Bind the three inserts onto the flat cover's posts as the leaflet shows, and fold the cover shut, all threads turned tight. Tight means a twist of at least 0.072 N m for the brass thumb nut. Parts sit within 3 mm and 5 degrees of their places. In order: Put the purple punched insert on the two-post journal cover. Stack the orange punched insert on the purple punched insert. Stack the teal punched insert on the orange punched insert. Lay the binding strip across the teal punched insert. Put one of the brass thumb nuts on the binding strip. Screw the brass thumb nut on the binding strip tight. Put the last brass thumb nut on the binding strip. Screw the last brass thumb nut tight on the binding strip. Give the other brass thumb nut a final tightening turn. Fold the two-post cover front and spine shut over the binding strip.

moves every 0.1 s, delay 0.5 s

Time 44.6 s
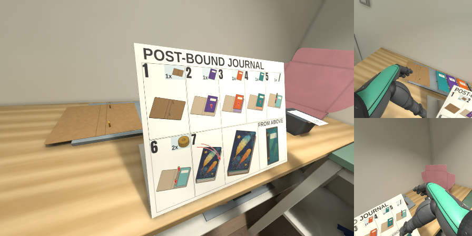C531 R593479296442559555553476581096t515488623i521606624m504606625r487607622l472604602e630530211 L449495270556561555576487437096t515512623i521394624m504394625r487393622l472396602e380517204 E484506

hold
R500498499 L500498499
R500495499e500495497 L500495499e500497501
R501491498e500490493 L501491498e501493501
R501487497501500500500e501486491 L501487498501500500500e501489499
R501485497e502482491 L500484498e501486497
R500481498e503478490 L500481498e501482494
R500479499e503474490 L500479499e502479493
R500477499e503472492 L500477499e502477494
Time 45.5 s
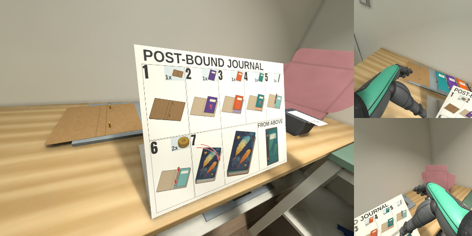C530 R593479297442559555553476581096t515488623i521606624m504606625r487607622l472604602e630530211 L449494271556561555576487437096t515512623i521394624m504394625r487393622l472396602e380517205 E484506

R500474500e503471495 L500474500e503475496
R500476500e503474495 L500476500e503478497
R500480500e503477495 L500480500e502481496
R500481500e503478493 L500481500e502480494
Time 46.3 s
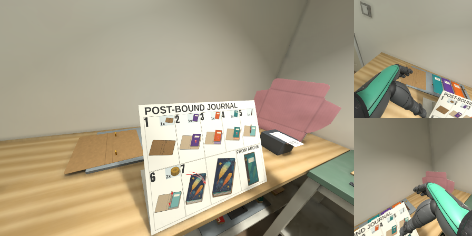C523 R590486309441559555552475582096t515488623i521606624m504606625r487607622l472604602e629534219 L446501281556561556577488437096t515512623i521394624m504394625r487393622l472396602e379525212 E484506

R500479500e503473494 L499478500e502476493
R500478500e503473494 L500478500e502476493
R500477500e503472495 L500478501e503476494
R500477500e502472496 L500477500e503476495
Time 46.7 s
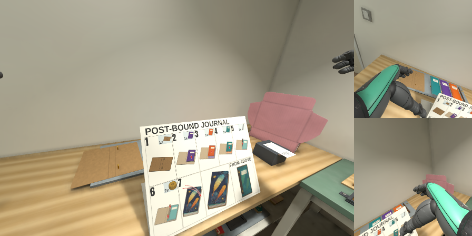C520 R588489315441559555552475582096t515488623i521606624m504606625r487607622l472604602e629538223 L444504286556561557577488437096t515512623i521394624m504394625r487393622l472396602e379529215 E484506

R500479501e502474496 L500478500e503478496
R500480501e502476497 L500480500e502479496
R500480501e502476497 L500480501e502479496
R500480500e502476496 L500481500e502479496
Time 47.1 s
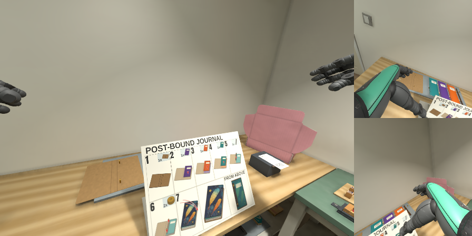C517 R586494322440559555551475582096t515488623i521606624m504606625r487607622l472604602e629538228 L442509294555561557577488438096t515512623i521394624m504394625r487393622l472396602e378532218 E484506

R500478500e502475497 L500479500e502478497
R500477500e502475499 L499477500e503477498
R500478500e502475498 L499478500e502478498
R500479500499500500500e502475497 L499478501e502478497
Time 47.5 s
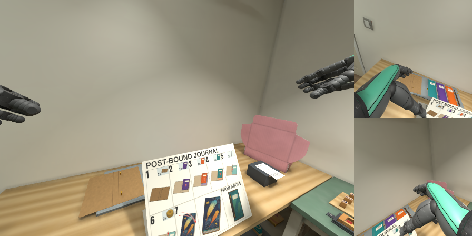C514 R584496328440559555551475582096t515488623i521606624m504606625r487607622l472604602e628539232 L440511299555561557577488438096t515512623i521394624m504394625r487393622l472396602e378534221 E484506

R499478501e502474498 L500478501e503477498
R500478501e501474498 L500478500499500500500e503477499
R500479500e501478499 L500480500e502479500
R500481500e501480499 L500481501e502482499
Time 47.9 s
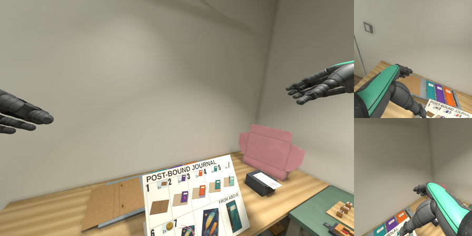C512 R583498332440559555551475582096t515488623i521606624m504606625r487607622l472604602e628541236 L439513303555561557577488438096t515512623i521394624m504394625r487393622l472396602e377537225 E484506

R499482501e501481499 L500482501e502483499
R499484501e501482499 L499484500e501485499
R500483500e501481499 L499483500e501484500
R500481500e501478497 L500481500e502481499
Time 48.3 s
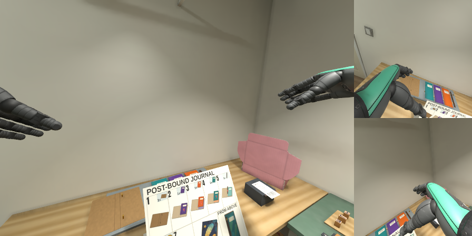C510 R582499337440559554551476583096t515488623i521606624m504606625r487607622l472604602e627539240 L438514308555561557577488438096t515512623i521394624m504394625r487393622l472396602e377537228 E484506

R500480500e501477498 L500480500e502480500
R500479500e501476498 L500480500e502480500
R500477501e501474498 L500478501e502478501
R500478501e501474498 L500477501e502478501
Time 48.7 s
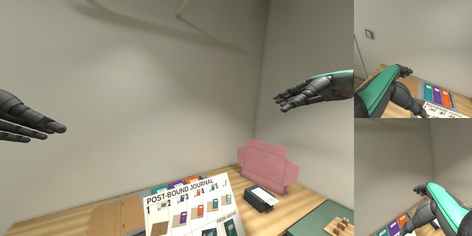C509 R581500340440559554551476583096t515488623i521606624m504606625r487607622l472604602e627540242 L437516311555561557578488438096t515512623i521394624m504394625r487393622l472396602e377539230 E484506

R500478501e501474497 L499478501e502479501
R500480501e500474495 L499480501e501480500
R500483500e500476494 L500483501e501482501
R500486500499500500500e500478493 L500486500e501485500
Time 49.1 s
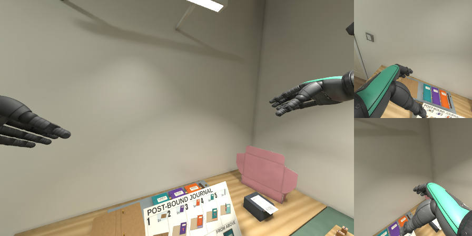C507 R580502343440559554551476583096t515488623i521606624m504606625r487607622l472604602e627542244 L436517313555561557578488438096t515512623i521394624m504394625r487393622l472396602e377542233 E484506

R500488500e500482495 L500489500e501489501
R499493500e500490498 L500494500499499500500
Re500495499 L500496500
R500500501 L500498500500500500500e501502504
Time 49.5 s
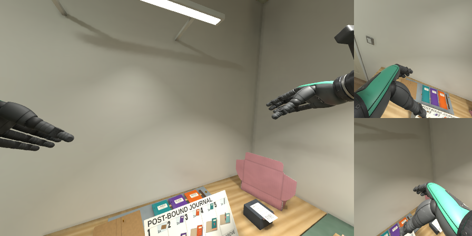C506 R579504345440559554551476583096t515488623i521606624m504606625r487607622l472604602e626540244 L435519316555561557578488438096t515512623i521394624m504394625r487393622l472396602e377543235 E484506

hold
hold
L500499500
hold
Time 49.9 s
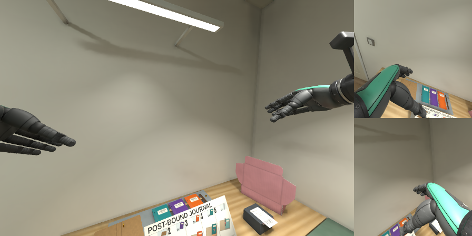C506 R579505346440560554551476583096t515488623i521606624m504606625r487607622l472604602e626539243 L435520316555561557578487439096t515512623i521394624m504394625r487393622l472396602e377545236 E484506

B501499497
B504498491
B507495481
B511492472
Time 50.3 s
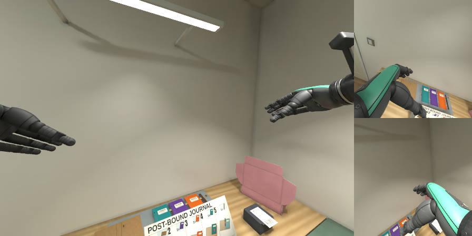C506 R579505346440560554551476583096t515488623i521606624m504606625r487607622l472604602e626539243 L435520316555561557578487439096t515512623i521394624m504394625r487393622l472396602e377545236 E484506

B514490462
B517488454
B520485446
B523483439
B525481432
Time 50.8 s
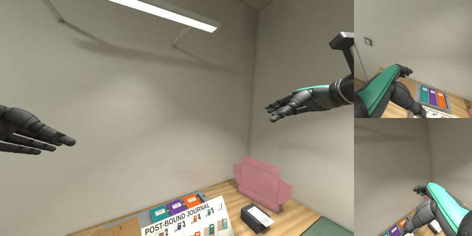C506 R579504346440560554551476583096t515488623i521606624m504606625r487607622l472604602e627539244 L435520316555561557578487439096t515512623i521394624m504394625r487393622l472396602e378545240 E484506

B527480427
B528478423
B529477419
B530477417
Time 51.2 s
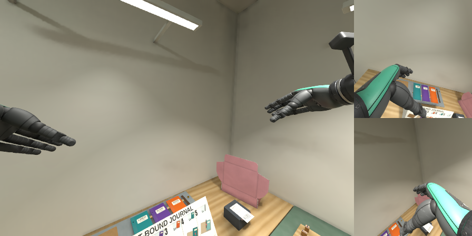C506 R579505346440560554551476583096t515488623i521606624m504606625r487607622l472604602e628539242 L435520316555561557578487439096t515512623i521394624m504394625r487393622l472396602e378545241 E484506

B530477417
B530476418
B529477420
B528478422
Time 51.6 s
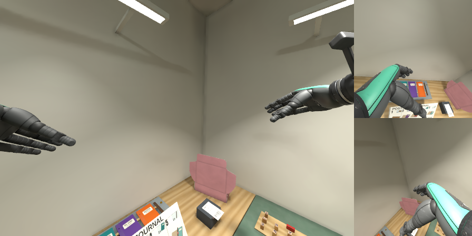C506 R579505346440560554551476583096t515488623i521606624m504606625r487607622l472604602e628539241 L435520316555561557578487439096t515512623i521394624m504394625r487393622l472396602e379545242 E484506

B527479426
B526481431
B523483437
B520485444
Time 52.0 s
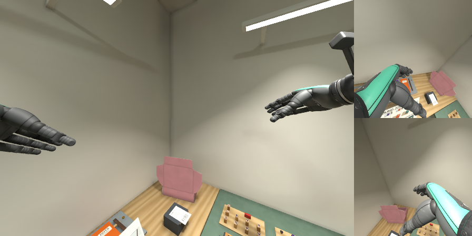C506 R579505346440560554551476583096t515488623i521606624m504606625r487607622l472604602e628539241 L435520316555561557578487439096t515512623i521394624m504394625r487393622l472396602e379545242 E484506

B518487452
B515489460
B512492469
B508495479
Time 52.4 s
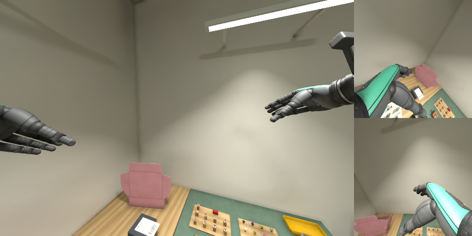C506 R579505346440560554551476583096t515488623i521606624m504606625r487607622l472604602e626539243 L435520316555561557578487439096t515512623i521394624m504394625r487393622l472396602e377545236 E484506

B504497489
hold
hold
hold
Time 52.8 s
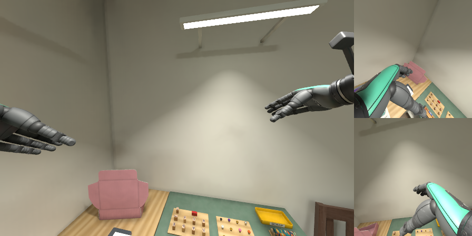C506 R579505346440560554551476583096t515488623i521606624m504606625r487607622l472604602e626539243 L435520316555561557578487439096t515512623i521394624m504394625r487393622l472396602e377545236 E484506

hold
hold
E502501
E515507
